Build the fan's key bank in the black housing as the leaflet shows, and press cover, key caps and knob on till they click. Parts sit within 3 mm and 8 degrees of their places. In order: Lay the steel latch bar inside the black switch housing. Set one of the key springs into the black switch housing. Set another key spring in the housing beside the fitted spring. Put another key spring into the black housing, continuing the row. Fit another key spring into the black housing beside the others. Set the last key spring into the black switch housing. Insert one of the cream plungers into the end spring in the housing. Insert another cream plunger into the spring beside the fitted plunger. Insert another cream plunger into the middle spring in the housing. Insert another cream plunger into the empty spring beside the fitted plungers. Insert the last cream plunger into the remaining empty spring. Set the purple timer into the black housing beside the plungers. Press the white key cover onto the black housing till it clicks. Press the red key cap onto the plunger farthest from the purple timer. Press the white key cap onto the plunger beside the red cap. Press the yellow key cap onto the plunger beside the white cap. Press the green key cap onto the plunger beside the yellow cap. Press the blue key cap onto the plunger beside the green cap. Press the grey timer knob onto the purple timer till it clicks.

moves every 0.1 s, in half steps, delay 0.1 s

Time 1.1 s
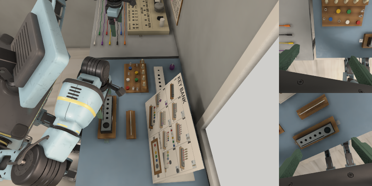C556 R470665350500600500480500402110e441624280 L476656459500600500481500402110e405618486

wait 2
L498502504
L499504510498498500500
L497506514498496498500
L495508520498494498500
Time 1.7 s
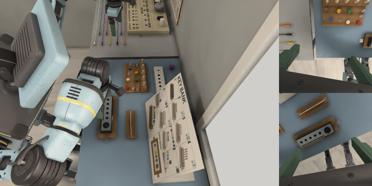C556 R470665350500600500480500402110e441624280 L476657461501600499483499401110e404619487

L493512524496492500500e487514511
L494514528494490498500e485516511
L494518530494490498500
L494522532494490498500
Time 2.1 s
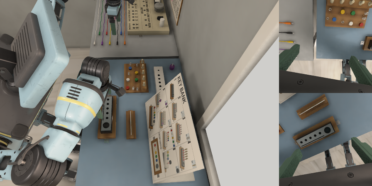C556 R470665350500600500480500402110e441624280 L474660467502600495489495401110e401624490

L494528532494490500500
L492532531494490500500
L494536530492490500500
L498540526492492500500e493548520
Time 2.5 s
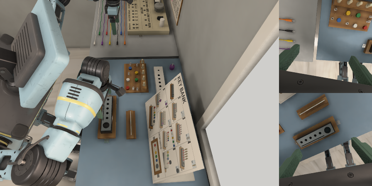C556 R470665350500600501480501402110e441624280 L473667474503599489497489401110e398632494

L499544522492492500500e497552520
L503548516490494503500e501550516
L505550510492496502500e507550514
L508550504492498502500e511550511
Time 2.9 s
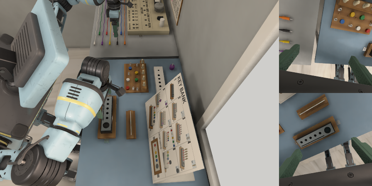C556 R470665350500600500480500402110e441624280 L473677477502598483501483402110e398643498

L514550497494498502500e517550509
L517548491494500502500e524550507
L521544483496504502500e528548504
L523542479498504502500e534538500
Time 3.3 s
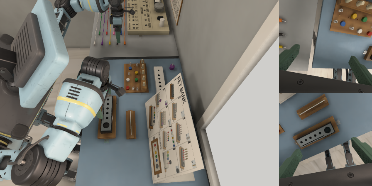C556 R470665350500600500480500402110e441624280 L477687475500598478501478402110e403654500

L525538474498506502500e538530498
L526534472500506502500e538528498
L530526470502508502500e542524494
L530522468504508502500
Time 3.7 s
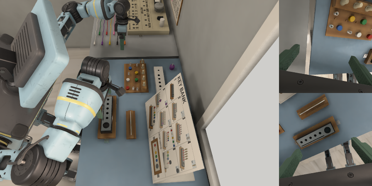C556 R470665350500600500480500402110e441624280 L483695469498598479496479402110e411660499

L528518468506508500500
L526512470508508500500e537508490
Re498496500 L526506472508508500500e537498488
L527504474508508498500e535496488
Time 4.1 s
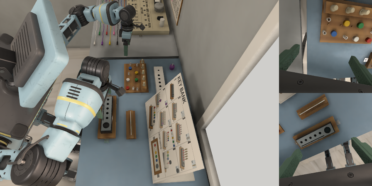C556 R470665350500600500480501402110e441624280 L489698462496599484491484402110e420662496

Re500502502 L529498474510510495500e535490486
L525496476512508497500e531490488
L519496483510506497500e527492488
Re500498502 L515494487508504498500e519488491
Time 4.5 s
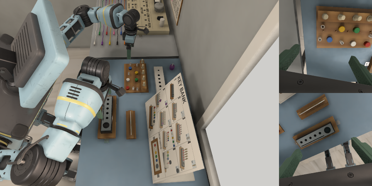C556 R470665350500600500480500402110e441624280 L494697457498600492484492402110e427661494

L513494491508504498500e515488491
L513494491508504498500e515488489
L510496493506502498500e512490493
L508494496506502498500e506492496
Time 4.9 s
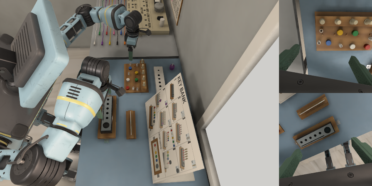C556 R470665350500600500480500402110e441624280 L497696456500600498482498402110e430658492

L504496496
L502498498
hold
hold
hold
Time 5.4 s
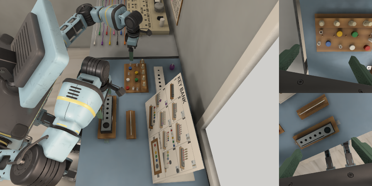C556 R470665350500600500480500402110e441624280 L498695455500600500481500402110e431657492

R500494500e508510502 L500494500
R500478500e514514501 L500478500e504500498
R498462500500500498500e514504505 L500462500e506494496
R498452500e510492507 L498452502502500500500e508486496
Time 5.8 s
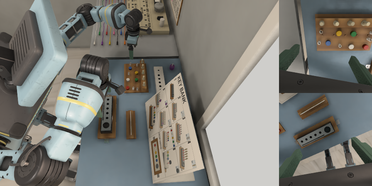C556 R470660350501600500480500402110e443625280 L498690455500600499481499402110e431657491

R500444500e507482510 L500440502502500498500e508480494
R500444500e503476510 L500444500e508476494
R500456500e500474508 L500454500e506474494
R500462500e498474506 L500460500e504474494
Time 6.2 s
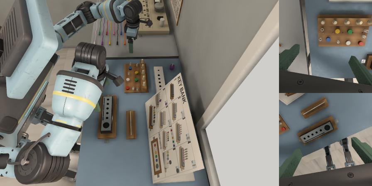C556 R469648350501600500480500402110e444620282 L498678455501600500481500402110e433651490

R500464500e498476506 L500464500e506478494
R502472500e500482506 L500472500e506488492
R502486500500500502500e502490502 L500486500500500502500e504492492
R502500500e502502500 L502500500e504500494
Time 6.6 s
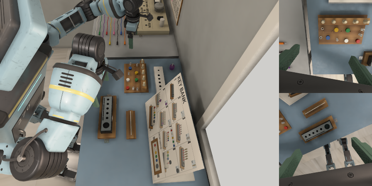C556 R469642350500600500480500402110e444616283 L498672455501600500481500402110e434648488

hold
hold
hold
L498498500
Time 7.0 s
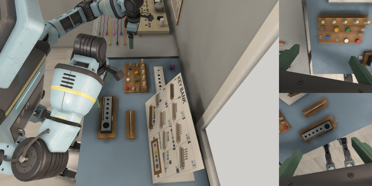C556 R470643350500600500480500402110e444617283 L498673455500600500481500402110e434649488

B500502500
B501507500
B502514500
B503521500
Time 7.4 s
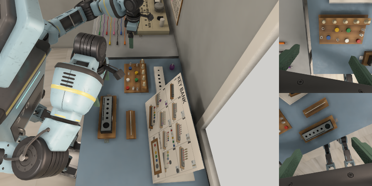C556 R470643352500600501480501402110e445617286 L498673457500600500481500402110e435649491

B504526500
B505530500
B505532500
B505533500
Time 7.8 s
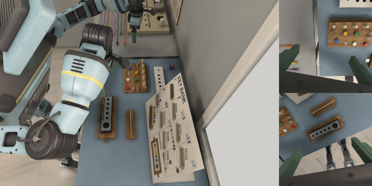C556 R475643365500600500480500402110e449617298 L503673470500600500481500402110e439649503

B505531500
B504527500
B503522500
B503516500
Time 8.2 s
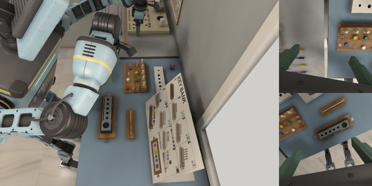C556 R479643377500600500480500402110e453617310 L507673482500600499481500402110e443649515

B502509500
hold
hold
hold
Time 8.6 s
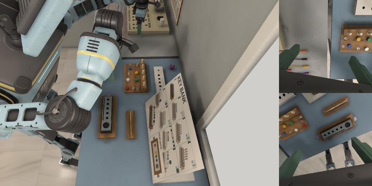C556 R480643379500600500480500402110e454617312 L508673484500600500481500402110e444649517

hold
hold
hold
hold
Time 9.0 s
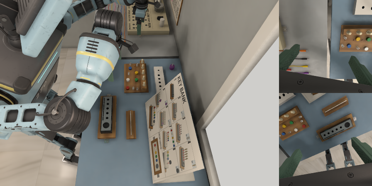C556 R480643379500600500480500402110e454617312 L508673484500600500481500402110e444649517

R492506474500508498500e490486469 L495512478500506500460e498494502
R487512449500518498500e476470435 L489524457500514498460e500496500
R481516423500526496500e463460410 L486534433500522498460e506508496
R476520407500530496500e454470399 L483542417498528498460
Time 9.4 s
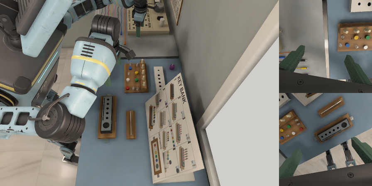C556 R478645369502600500469501405110e449611300 L506677475501600500472500404074e445649517

R474524397502532498500e454496397 L483546409498530498460
R474524397502534498500e452512399 L484546405500530498460
R472524397500536498500e448518405 L486544405500530498470
R472522397500536498500e442520409 L486538405500532498500
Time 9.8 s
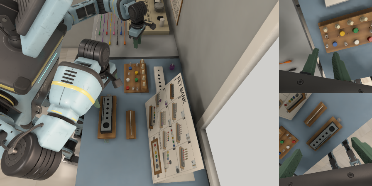C556 R472650347505600500445503416110e439612277 L502687455503600499450500413017e451654511

R472522397500534500500e439522417 L488536403500532498500
R472520396502534500500e429522420 L492534398500532498500e547518449
R472518396502534500500e425524426 L494532398500530498500e549508445
R470514396500532502500e422524435 L496526398500530498500e548512437
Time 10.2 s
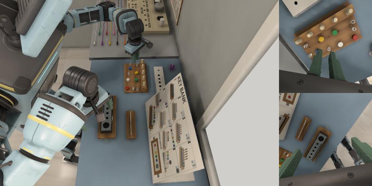C556 R466655324505600500425504434110e423618259 L500695433504600498431501428016e461659500

R468508396500532504500 L496526400500532500500e548518427
R468504398500534504500 L498524400500532500500
R466500400500534504500 L498522398500532500500
R466496406500530504500 L498522398502532500500
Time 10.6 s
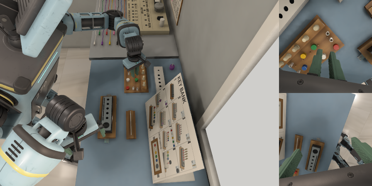C556 R458656301503600500411502455110e405623247 L499700410503600498415502447016e471663483

R471492424500524504500 L496524398502532500500
R479492445498518504500 L494526398500532500500
R488496473498510502500 L494526398500532502500
L492528400500532502500e516502407
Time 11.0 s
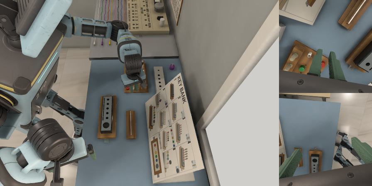C556 R454655288500600500405500468110e396627244 L498706387502600499405502469016e477666462

L490528402502532502500
L491528410502530502500
L490522428500524502500
L491516448500518500500
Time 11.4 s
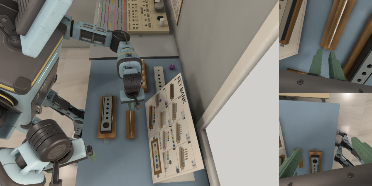C556 R454655288500600500405500468110e396627244 L496712368500600500400500491016e479666443

L496508474
R500500500 L500502494498502500500
hold
hold
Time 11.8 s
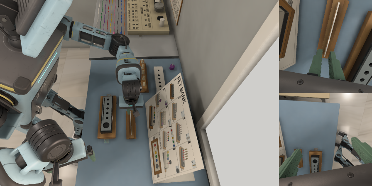C556 R454655288500600500405500468110e396627244 L495713365500600500400500495016e478666440

L499506482
L498514466
L497518458
L498520460500502500500
